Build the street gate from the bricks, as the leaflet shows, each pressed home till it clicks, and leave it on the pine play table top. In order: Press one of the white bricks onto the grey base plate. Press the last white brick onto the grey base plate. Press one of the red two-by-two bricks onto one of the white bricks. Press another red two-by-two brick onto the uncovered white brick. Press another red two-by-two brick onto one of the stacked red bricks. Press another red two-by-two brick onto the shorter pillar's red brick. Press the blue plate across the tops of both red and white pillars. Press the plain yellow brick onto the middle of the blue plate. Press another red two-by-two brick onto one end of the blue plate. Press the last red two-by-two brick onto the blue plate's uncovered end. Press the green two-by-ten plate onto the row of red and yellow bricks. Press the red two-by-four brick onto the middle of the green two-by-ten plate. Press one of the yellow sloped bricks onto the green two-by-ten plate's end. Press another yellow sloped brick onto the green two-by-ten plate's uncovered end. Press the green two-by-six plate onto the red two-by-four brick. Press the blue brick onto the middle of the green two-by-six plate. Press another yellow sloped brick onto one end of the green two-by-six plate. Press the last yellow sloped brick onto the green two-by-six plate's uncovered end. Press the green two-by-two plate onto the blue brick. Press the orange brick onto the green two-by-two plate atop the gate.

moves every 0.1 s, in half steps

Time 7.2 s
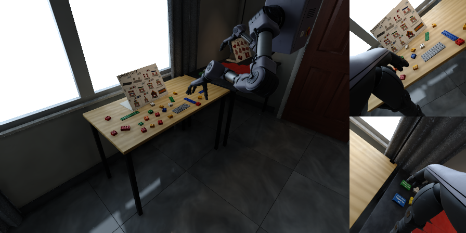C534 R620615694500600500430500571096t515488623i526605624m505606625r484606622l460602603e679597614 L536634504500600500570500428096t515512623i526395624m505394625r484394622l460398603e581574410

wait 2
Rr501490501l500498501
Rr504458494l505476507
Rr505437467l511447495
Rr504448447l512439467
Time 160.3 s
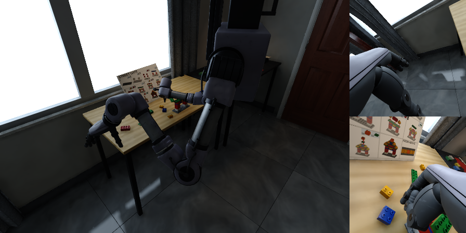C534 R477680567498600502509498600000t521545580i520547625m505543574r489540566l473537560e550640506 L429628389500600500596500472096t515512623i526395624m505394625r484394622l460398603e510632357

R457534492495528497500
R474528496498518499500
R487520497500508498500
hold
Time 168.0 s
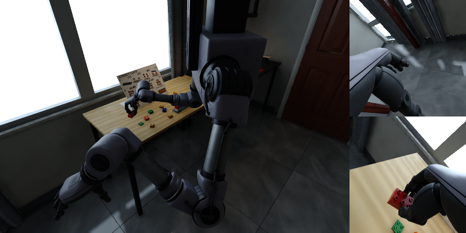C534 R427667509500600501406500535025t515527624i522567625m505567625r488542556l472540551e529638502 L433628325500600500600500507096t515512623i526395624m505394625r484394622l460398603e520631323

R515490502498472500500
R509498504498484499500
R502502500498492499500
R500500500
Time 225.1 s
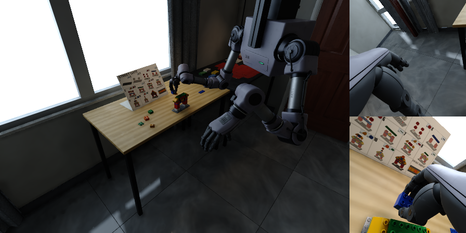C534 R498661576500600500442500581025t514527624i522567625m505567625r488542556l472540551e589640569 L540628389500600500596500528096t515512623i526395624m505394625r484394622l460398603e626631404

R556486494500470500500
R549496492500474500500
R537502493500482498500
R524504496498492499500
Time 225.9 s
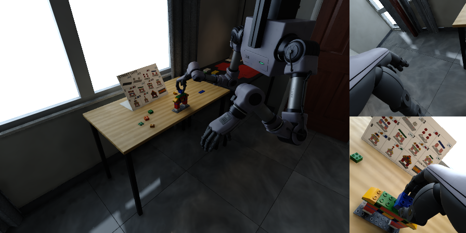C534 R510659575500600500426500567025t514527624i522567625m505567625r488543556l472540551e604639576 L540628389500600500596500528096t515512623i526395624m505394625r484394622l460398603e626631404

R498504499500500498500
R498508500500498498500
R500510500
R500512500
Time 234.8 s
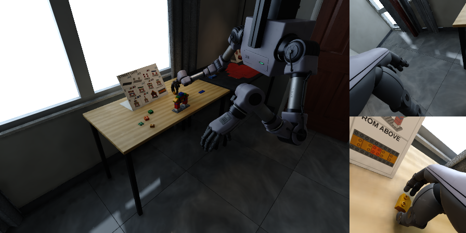C534 R499695640500600500450500586047t515517624i523579625m505579625r489540566l473538559e589622608 L540628389500600500596500528096t515512623i526395624m505394625r484394622l460398603e626631404

Rt500507500i499491500m500491500
R500500502t500511500i499490500m500489500
Rt500511500i499489500m500489500
Rt500511500i499489500m500489500
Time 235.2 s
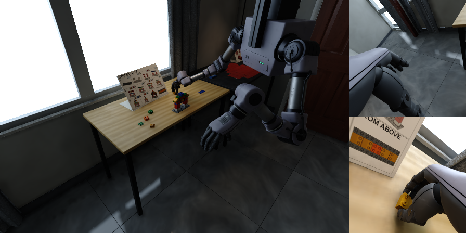C534 R499696640500600500450500586029t515525625i522568626m505568626r489540566l473538559e589622607 L540628389500600500596500528096t515512623i526395624m505394625r484394622l460398603e626631404

Rt501508498i500496499m500496499
Rt503526491i499489496m500490495r500501498l500500498
Rt505541480i499481492m500483490r500500497
Rt505543478i498478491m500480489l500500497
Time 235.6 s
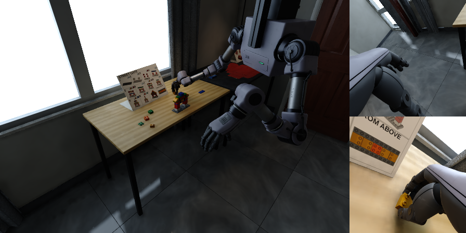C534 R499696640500600500450500586026t515527624i522567626m505567625r489540564l473538558e589622607 L540628389500600500596500528096t515512623i526395624m505394625r484394622l460398603e626631404

Rt505544478i498475490m500477489r500500497
Rt506543479m500476489r500500497l500500498
R500498498i498475491l500500498
R500486498r500500497l500500498
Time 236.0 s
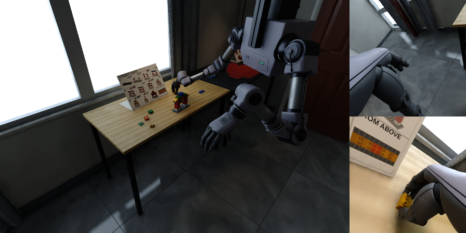C534 R499696640500600500450500586025t514527624i522567625m505567625r489540561l473538555e589622607 L540628389500600500596500528096t515512623i526395624m505394625r484394622l460398603e626631404

R502470493
R507452471500496500500r500501497l500501498
R515438443500492500500
R521432418500488500500
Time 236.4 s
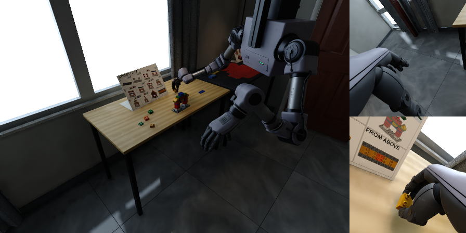C534 R500686634500600501447499585025t514527624i522567625m505567625r488541557l473539553e594618614 L540628389500600500596500528096t515512623i526395624m505394625r484394622l460398603e626631404

R526430405498486499500t507544478r500501499l500501498
R528430396498484499500
R527432394498484499500
R527438392498484499500r500501499l500501499
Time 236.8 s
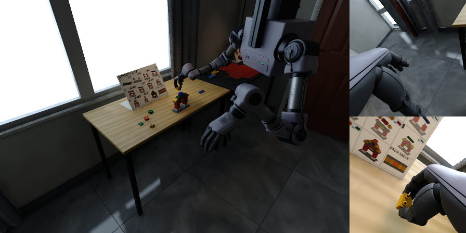C534 R506671612499600500438499579025t514527624i522567625m505567625r488542556l472540551e601614618 L540628389500600500596500528096t515512623i526395624m505394625r484394622l460398603e626631404

R527442394500484498500
R526448399500486498500
R524456407498488499500
R519466419498488500500
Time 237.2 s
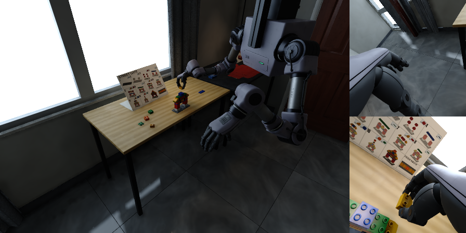C534 R512659591500600500430500572025t514527624i522567625m505567625r488543556l472541550e605626605 L540628389500600500596500528096t515512623i526395624m505394625r484394622l460398603e626632404

R515480435500490500500
R512494456500494498500
R506504476500496498500
R502506491
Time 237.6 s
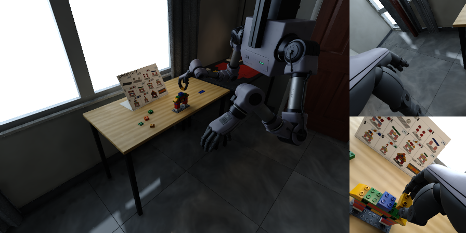C534 R515657581500600500427500568025t514527624i522567625m505567625r488543556l472541550e607635589 L540628389500600500596500528096t515512623i526395624m505394625r484394622l460398603e626631404

hold
Rt508544478
R500500500
hold
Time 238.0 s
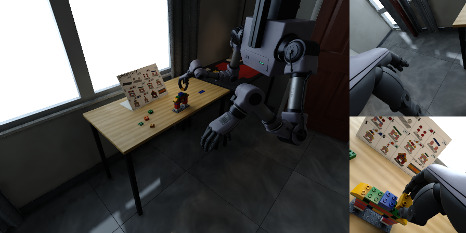C534 R515657580500600500426500568025t515527624i522567625m505566625r488543556l472541550e608635588 L540628389500600500596500528096t515512623i526395624m505394625r484394622l460398603e626631404

R500508500
R502516501
R502522501
R500522500
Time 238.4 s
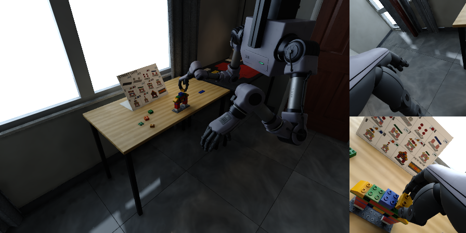C534 R515660580500600500426500568025t515527624i522567625m505566625r488543556l472541550e609635587 L540628389500600500596500528096t515512623i526395624m505394625r484394622l460398603e626631404

R498516499
R498508499
R498504499
R500504498
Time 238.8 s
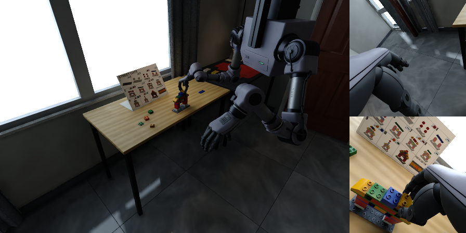C534 R515663580500600500426500568025t515527624i522567625m505566625r488543556l472541550e610636586 L540628389500600500596500528096t515512623i526395624m505394625r484394622l460398603e626631404

R500506498
R500506500
R500504500
R500504500
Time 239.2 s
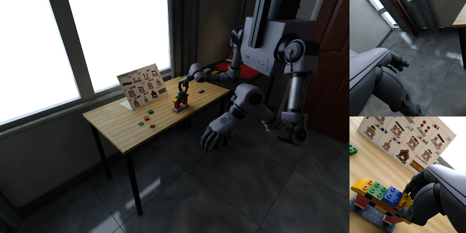C534 R515664580500600500426500568025t515527624i522567625m505566625r488543556l472541550e610636585 L540628389500600500596500528096t515512623i526395624m505394625r484394622l460398603e626631404

R500506500
R500506500
R502508501
R504512501
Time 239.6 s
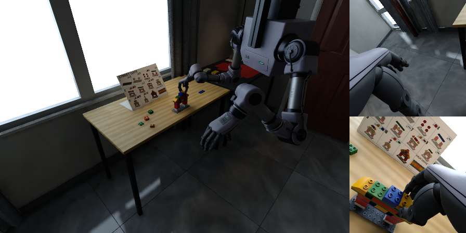C534 R515665580500600500426500568025t515527624i522566625m505566625r488543556l472541550e610636585 L540628389500600500596500528096t515512623i526395624m505394625r484394622l460398603e626631404

R504514501
R504518501
R506516500
R506516500
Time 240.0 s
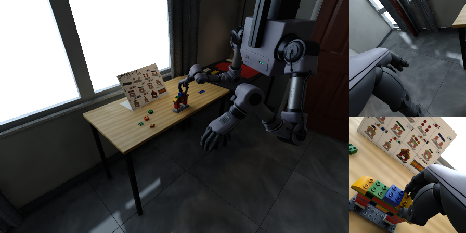C534 R515666580499600500426499567025t515527624i522566625m505566625r488543556l472541550e611636585 L540628389500600500596500528096t515512623i526395624m505394625r484394622l460398603e626631404

hold
hold
R502506501
R500498500t506535486i498482494m500483493
R500498500t502513497i499494498m500494498
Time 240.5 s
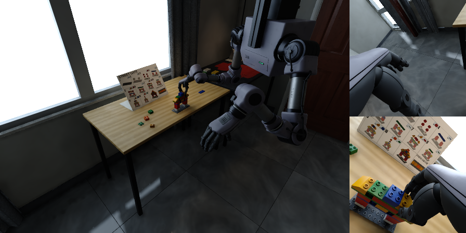C534 R515665580500600500426500568025t515526624i522567625m505566625r488543556l472541550e611636585 L540628389500600500596500528096t515512623i526395624m505394625r484394622l460398603e626632404

Rt500499500i500501500m500499500
Rm500501500
hold
Rt500500499i500501500m500501500
Rt500498500i500503500m500503500
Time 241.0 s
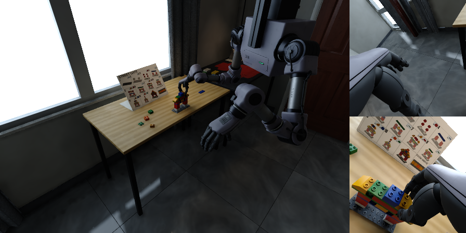C534 R515665580500600500426500568030t515524624i522569626m505568626r488543556l472541550e610636585 L540628389500600500596500528096t515512623i526395624m505394625r484394622l460398603e626631404

Rt500494500i501507500m500507500r500499503l500499502
Rt500491500i501508500m500509500r500498506l501498505
Rt500494500i500505500m500506500r500497507l501498506
Rt500498500m500502500r500499506l501498506
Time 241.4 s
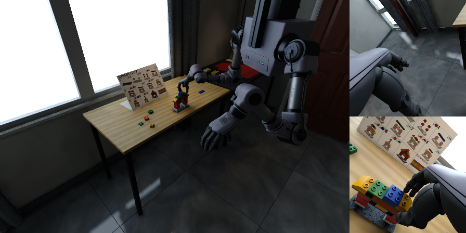C534 R515665580500600500426500568045t515516624i523576626m505577626r489541561l473538555e610636585 L540628389500600500596500528096t515512623i526395624m505394625r484394622l460398603e626631404

Rt500501500r500500504l500499504
R500498500t500500501i500501500m500501500r500500503
R500482500t500496500i500505500m500505500l500500501
R496462499t500495500i501506500m500506500l500500501
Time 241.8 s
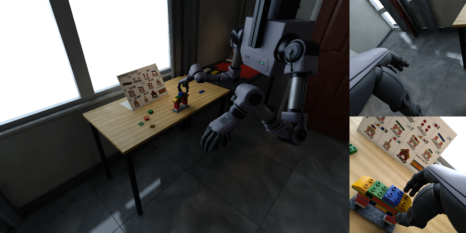C534 R515664580500600500426500568047t515515625i523578626m505578626r489540565l473538559e610636585 L540628389500600500596500528096t515512623i526395624m505394625r484394622l460398603e626631404

R479440489500496500500
R456428474500490500500
R423452455500482500500
R399488443500478500500
